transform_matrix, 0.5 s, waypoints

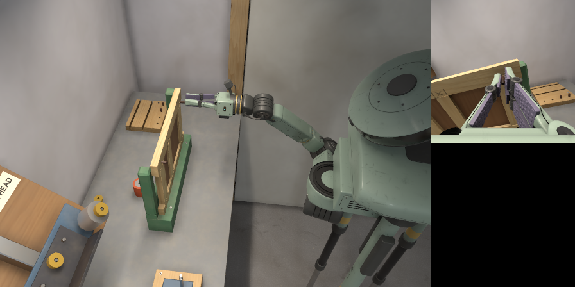R 700 -231 284, 99 11 -1, 10 -96 -26, 6. Base. Camera 413 701 1059, 15 -69 -71, -98 -22 1
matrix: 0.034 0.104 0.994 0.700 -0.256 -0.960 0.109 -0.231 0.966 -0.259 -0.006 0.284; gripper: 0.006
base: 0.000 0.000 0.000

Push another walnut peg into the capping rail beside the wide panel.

matrix: 0.042 0.101 0.994 0.708 -0.255 -0.961 0.109 -0.230 0.966 -0.258 -0.015 0.283; gripper: 0.000
